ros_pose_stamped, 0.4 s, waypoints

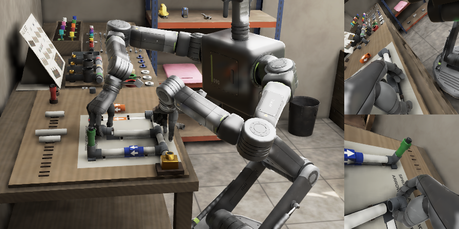R 540 -98 900, 0 0 -100, 95 33 0, 27, tips 15 25 125, 24 67 125, 6 67 125, -10 43 56, -22 41 51. L 355 32 897, 0 0 -100, 44 90 0, 52, tips 14 -13 124, 24 -81 126, 6 -80 125, -10 -40 66, -22 -39 59. Base. Camera 1194 1227 1571, -54 -75 -38, -82 57 2
right_pose: {position: {x: 0.5400, y: -0.0979, z: 0.8997}, orientation: {x: 0.580, y: 0.814, z: -0.001, w: 0.001}}
right_gripper: {position: 0.0271}
right_thumb: {thumb_x: 0.0153, thumb_y: 0.0251, thumb_z: 0.1245}
right_index: {index_x: 0.0236, index_y: 0.0671, index_z: 0.1255}
right_middle: {middle_x: 0.0064, middle_y: 0.0673, middle_z: 0.1251}
right_ring: {ring_x: -0.0103, ring_y: 0.0429, ring_z: 0.0562}
right_little: {little_x: -0.0217, little_y: 0.0413, little_z: 0.0514}
left_pose: {position: {x: 0.3555, y: 0.0318, z: 0.8970}, orientation: {x: 0.225, y: 0.974, z: 0.000, w: 0.000}}
left_gripper: {position: 0.0519}
left_thumb: {thumb_x: 0.0145, thumb_y: -0.0134, thumb_z: 0.1244}
left_index: {index_x: 0.0237, index_y: -0.0805, index_z: 0.1255}
left_middle: {middle_x: 0.0061, middle_y: -0.0801, middle_z: 0.1254}
left_ring: {ring_x: -0.0097, ring_y: -0.0400, ring_z: 0.0661}
left_little: {little_x: -0.0217, little_y: -0.0390, little_z: 0.0594}
base: {forward: 0.0000, left: 0.0000, turn_left: 0.000}

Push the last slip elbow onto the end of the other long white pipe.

right_pose: {position: {x: 0.5367, y: -0.0956, z: 0.8917}, orientation: {x: 0.584, y: 0.812, z: -0.007, w: -0.014}}
right_gripper: {position: 0.0129}
right_thumb: {thumb_x: 0.0153, thumb_y: 0.0290, thumb_z: 0.1236}
right_index: {index_x: 0.0236, index_y: 0.0641, index_z: 0.1245}
right_middle: {middle_x: 0.0064, middle_y: 0.0654, middle_z: 0.1242}
right_ring: {ring_x: -0.0106, ring_y: 0.0428, ring_z: 0.0571}
right_little: {little_x: -0.0219, little_y: 0.0411, little_z: 0.0519}
left_pose: {position: {x: 0.3571, y: 0.0306, z: 0.8970}, orientation: {x: 0.221, y: 0.975, z: -0.002, w: 0.000}}
left_gripper: {position: 0.0518}
left_thumb: {thumb_x: 0.0140, thumb_y: -0.0127, thumb_z: 0.1252}
left_middle: {middle_x: 0.0054, middle_y: -0.0800, middle_z: 0.1255}
left_ring: {ring_x: -0.0097, ring_y: -0.0416, ring_z: 0.0646}
left_little: {little_x: -0.0216, little_y: -0.0390, little_z: 0.0594}
base: {forward: 0.0000, left: 0.0001, turn_left: 0.000}
